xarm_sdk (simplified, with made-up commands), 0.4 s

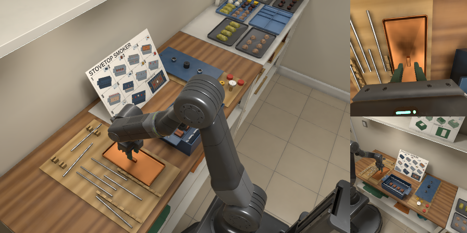R 528 -8 65, -1 0 -100, -2 -100 0, 30. Base. Camera 95 477 1036, 31 -58 -75, -84 -54 7
arm.set_servo_cartesian([527.7, -8.4, 64.8, 179.9, 0.3, -1.0])
arm.set_gripper_position(231)
base.move(0.0, 0.0, 0.0)

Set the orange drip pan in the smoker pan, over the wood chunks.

arm.set_servo_cartesian([527.0, -8.4, 50.2, 179.9, 0.3, -1.0])
base.move(0.1, 0.1, 0.0)
